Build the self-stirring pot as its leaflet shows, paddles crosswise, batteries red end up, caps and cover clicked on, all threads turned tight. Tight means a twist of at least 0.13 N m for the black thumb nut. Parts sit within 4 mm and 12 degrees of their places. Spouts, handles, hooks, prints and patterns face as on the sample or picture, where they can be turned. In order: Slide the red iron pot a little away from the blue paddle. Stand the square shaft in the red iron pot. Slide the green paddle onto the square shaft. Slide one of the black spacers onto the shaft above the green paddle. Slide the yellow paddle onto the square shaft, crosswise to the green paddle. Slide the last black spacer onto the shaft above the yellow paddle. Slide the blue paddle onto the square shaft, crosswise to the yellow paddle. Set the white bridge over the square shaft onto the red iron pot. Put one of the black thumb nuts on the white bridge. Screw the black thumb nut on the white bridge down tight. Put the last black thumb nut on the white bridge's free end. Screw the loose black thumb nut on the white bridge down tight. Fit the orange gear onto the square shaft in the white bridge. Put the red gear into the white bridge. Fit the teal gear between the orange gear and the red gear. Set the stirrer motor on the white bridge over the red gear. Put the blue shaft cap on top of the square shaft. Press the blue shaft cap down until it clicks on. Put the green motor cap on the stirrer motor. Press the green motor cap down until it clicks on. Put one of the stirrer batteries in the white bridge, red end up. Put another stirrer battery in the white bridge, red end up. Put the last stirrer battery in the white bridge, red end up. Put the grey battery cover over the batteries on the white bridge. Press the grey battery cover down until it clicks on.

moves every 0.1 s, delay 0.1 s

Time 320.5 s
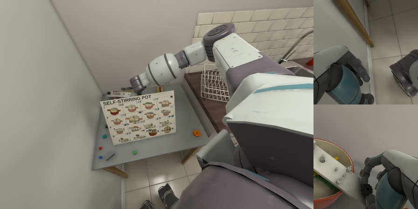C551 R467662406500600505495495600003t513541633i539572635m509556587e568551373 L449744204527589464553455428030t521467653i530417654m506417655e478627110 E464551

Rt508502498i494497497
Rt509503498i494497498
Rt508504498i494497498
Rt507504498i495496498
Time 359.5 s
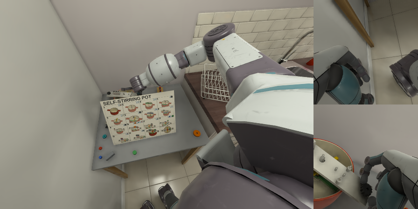C551 R467662406500600505495495600006t508539633i541575635m509555587e568551373 L449744204527589464553455428030t521467653i530417654m506417655e478627110 E464551

Rt506507498i496493498
Rt504503499i496495498
Rt504503499
Rt504503499i497496498
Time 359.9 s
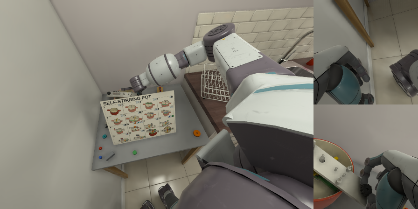C551 R467662406500600505495495600001t511543633i539572635m509555587e568551373 L449744204527589464553455428030t521467653i530417654m506417655e478627110 E464551

Rt504503499
Rt504503499i497496498
Rt504503499
Rt504503499i497496498
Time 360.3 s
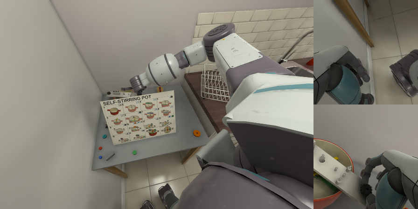C551 R467662406500600505495495600002t512542633i538573636m509555587e568551373 L449744204527589464553455428030t521467653i530417654m506417655e478627110 E464551

Rt504503499
hold
Rt501502498i499497498
Rt498498499i501501499
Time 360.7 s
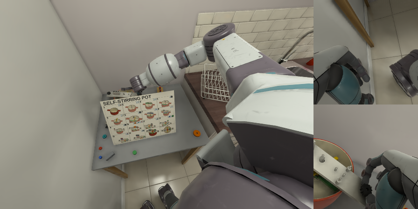C551 R467662406500600505495495600003t513541633i537574636m509555587e569551373 L449744204527589463553455428030t521467653i530417654m506417655e478627110 E464551

Rt497496500i503504500
Rt500496500i501504500
Rt504496500i496505500
Rt509496500i491504500
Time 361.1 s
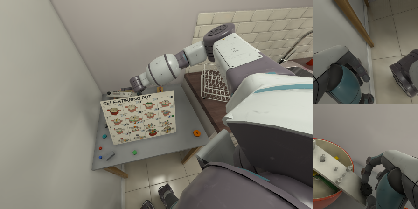C551 R467662406500600505495495600009t511537633i538578636m509555587e569551373 L449744204527589464553455428030t521467653i530417654m506417655e478627110 E464551

Rt511497500i490503500
Rt499500500i501500500
Rt499500500i501501500m500499503
Rt504498501i496502500m500499506
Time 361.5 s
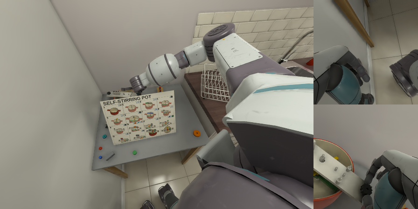C551 R467662406500600505495495600013t518535633i532581636m509555587e569551373 L449744204527589464553455428030t521467653i530417654m506417655e478627110 E464551

Ri494503500
Rt504503500i496496500
Rt501505500
Ri500495500
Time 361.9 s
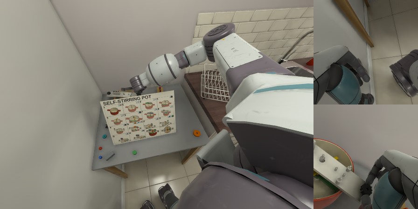C551 R467662406500600505495495600012t524535634i526581636m509554593e568551373 L449744204527589464553455428030t521467653i530417654m506417655e478627110 E464551

Rt500499500i500495500
Rt501499499i500499499
Rt501502498i501498498m500500498
Rt501504498i501497498m500499496
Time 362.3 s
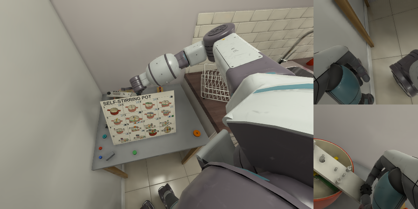C551 R467662406500600505495495600011t524534634i526577635m509554593e569551373 L449744204527589464553455428030t521467653i530417654m506417655e478627110 E464551

hold
Rt500504499i500496499m500500496
Rm500500496
Rm500500496
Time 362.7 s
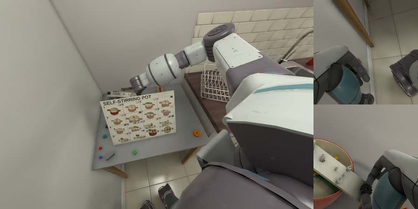C551 R467662406500600505495495600009t524536633i526577635m509554588e569551373 L449744204527589464553455428030t521467653i530417654m506417655e478627110 E464551

Rm500500496
Rm500500496
hold
Rm500501497
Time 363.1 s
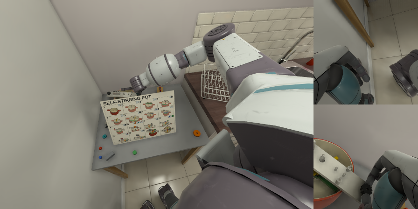C551 R467662406500600505495495600009t524536633i526577635m509554582e568551373 L449744204527589464553455428030t521467653i530417654m506417655e478627110 E464551

hold
hold
Rm500501498
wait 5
Rt500502499i500499499m500500502
Rt500498500i500504500m500500503
Rt499497500i502504500m500500503
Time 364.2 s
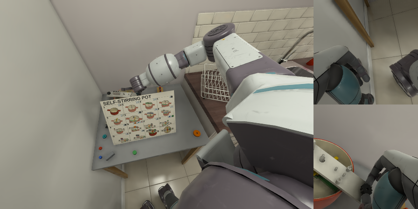C551 R467662406500600505495495600010t524536633i526577635m509555579e568551373 L449744204527589464553455428030t521467653i530417654m506417655e478627110 E464551

Rt494499500i507502500m500500503
Rt488501500i511498500
Rt486504500i512495500m500500502
Rt490505500i507494500m500500502
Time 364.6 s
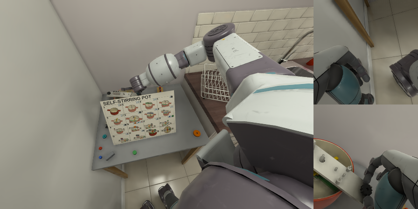C551 R467662406500600505495495600012t515535633i536579635m509555583e568551373 L449744204527589464553455428030t521467653i530417654m506417655e478627110 E464551

Rt497506500i502494500
Rt503507499i498493498m500500502
Rt506507499i496493498
Rt505504499
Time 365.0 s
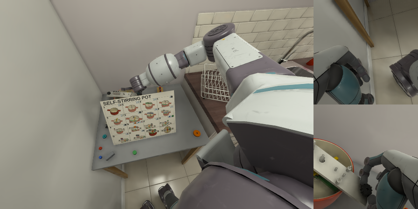C551 R467662406500600505495495600001t510542633i540572635m509555585e569551373 L449744204527589464553455428030t521467653i530417654m506417655e478627110 E464551

Rt505502499i496496498
Ri495497498
Rt506501499i494497498m500500501
Rt507501499i494497498
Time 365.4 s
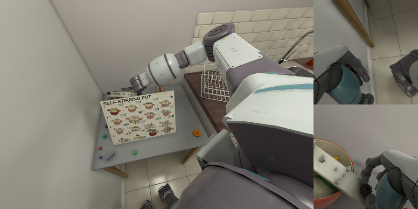C551 R467662406500600505495495600003t513541633i537573636m509555586e568551373 L449744204527589463553455428030t521467653i530417654m506417655e478627110 E464551

Rt508501499i494497498
Rt509502498i495497497
Rt508503498i495496497
Rt507504498i497496498
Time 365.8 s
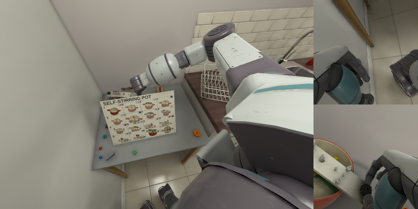C551 R467662406500600505495495600008t519538633i529576636m509555587e569551373 L449744204527589463553455428030t521467653i530417654m506417655e478627110 E464551

Rt504498500i498501500
Rt503497500i500505500
Rt502497500
Rt497498500i504503500
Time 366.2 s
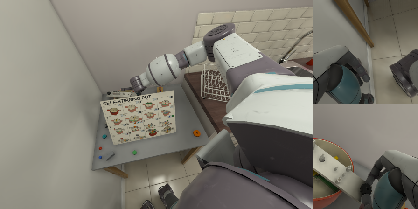C551 R467662406500600505495495600012t524535633i527579635m509555587e569551373 L449744204527589464553455428030t521467653i530417654m506417655e478627110 E464551

Rt490500500i509499500
Rt486503500i513495500
Rt487505500i510494500
Rt494505500i504494499
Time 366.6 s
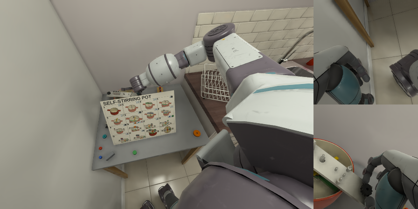C551 R467662406500600505495495600011t512536633i539578636m509555587e568551373 L449744204527589464553455428030t521467653i530417654m506417655e478627110 E464551

Rt501506500i499494499
Rt505508499i496493498
Rt506506499i496494498
Rt505503499i496495498
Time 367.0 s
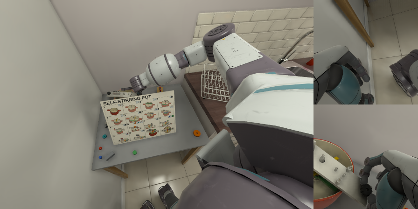C551 R467662406500600505495495600001t510543633i539572635m509555587e569551373 L449744204527589464553455428030t521467653i530417654m506417655e478627110 E464551

Rt505501499i496496498
Rt506501499i495497498
Rt507501499i494497498
Rt509501499i494497498
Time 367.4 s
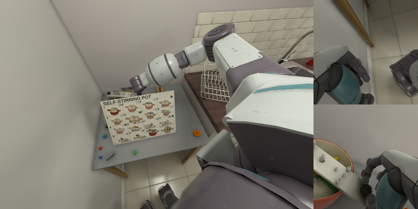C551 R467662406500600505495495600003t513541633i536574636m509555587e568551373 L449744204527589463553455428030t521467653i530417654m506417655e478627110 E464551

Rt509501499i494497498
Rt510502499i495497498
R499500499i496497498
Rt506497500i497502500
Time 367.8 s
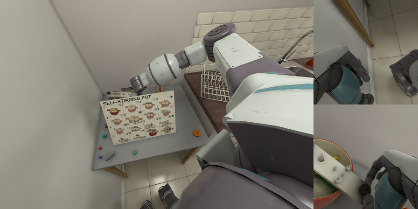C551 R467662406500600505495495600007t519538633i528575635m509555587e569551373 L449744204527589463553455428030t521467653i530417654m506417655e478627110 E464551

Rt504497500i499505500
Rt503496500i500507500
Rt499498500i502505500
Rt493499500i507501500
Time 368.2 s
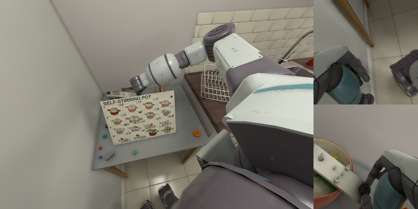C551 R467662406500600505495495600013t523534633i527580635m509555587e569551373 L449744204527589464553455428030t521467653i530417654m506417655e478627110 E464551

Rt488502500i512496500
Rt487504500i512494500
Rt492505500i507494500
Rt499506499i501494499
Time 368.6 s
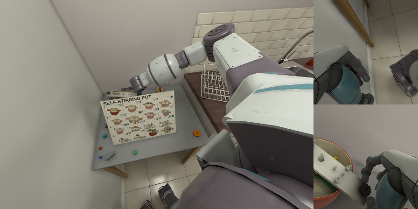C551 R467662406500600505495495600009t509536633i540577635m509555587e568551373 L449744204527589464553455428030t521467653i530417654m506417655e478627110 E464551

Rt504507499i497493498
Rt505507499i495493498
Rt505504500
Rt504502500i496496499
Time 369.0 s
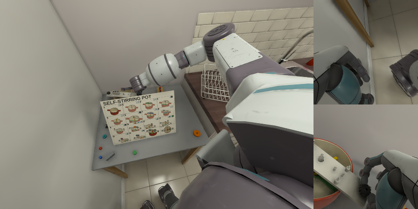C551 R467662406500600505495495600000t512543633i539572635m509555587e568551373 L449744204527589463553455428030t521467653i530417654m506417655e478627110 E464551

Rt505501499i496497498
Rt506500499i494498498
Rt508500499i494498498
Rt508500499i494498498
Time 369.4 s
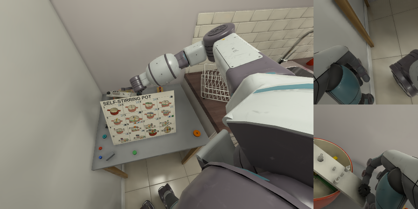C551 R467662406500600505495495600002t514542633i534573635m509555587e568551373 L449744204527589463553455428030t521467653i530417654m506417655e478627110 E464551

Rt509500499i495498498
Rt509501499i496498499
hold
Rt503495500i498506501
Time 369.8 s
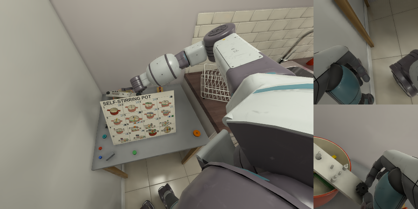C551 R467662406500600505495495600003t522540632i528572634m509555587e569551373 L449744204527589464553455428030t521467653i530417654m506417655e478627110 E464551

Rt502494500i499509501
Rt501494501i500508501
Rt496498501i505504501
Rt489501500i510499500
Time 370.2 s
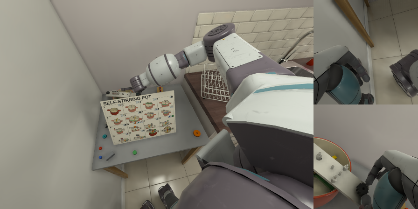C551 R467662406500600505495495600014t523534633i527580635m509555587e569551373 L449744204527589464553455428030t521467653i530417654m506417655e478627110 E464551

Rt486504500i513495500
Rt489505500i509494500
Rt496505500i503494500
Rt502506499i498493498
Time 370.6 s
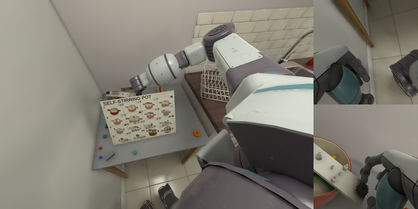C551 R467662406500600505495495600007t508538633i541576636m509555587e568551373 L449744204527589464553455428030t521467653i530417654m506417655e478627110 E464551

Rt505507499i495492498
Rt505505499
Ri497496499
Rt502500500i497497498
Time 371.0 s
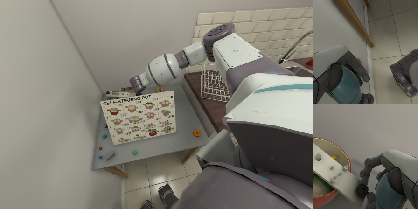C551 R467662406500600505495495600000t513545632i538570635m509555587e568551373 L449744204527589463553455428030t521467653i530417654m506417655e478627110 E464551

Rt502499500i497498498
Rt503499500
Rt503499500i497499498
Rt503499500
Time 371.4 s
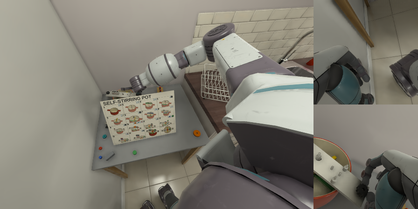C551 R467662406500600505495495600000t516544632i536571635m509555587e568551373 L449744204527589463553455428030t521467653i530417654m506417655e478627110 E464551

Rt503499500i497499499
hold
Rt499494501i500504501
Rt497493501i502506501
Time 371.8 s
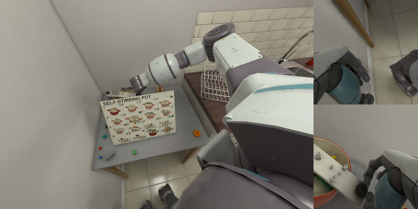C551 R467662406500600505495495600000t518543632i533572634m509555587e568551373 L449744204527589464553455428030t521467653i530417654m506417655e478627110 E464551

Rt497493501i503507501
Rt496496500i503504500
Rt495499500i504500500
Rt494502500i505497500
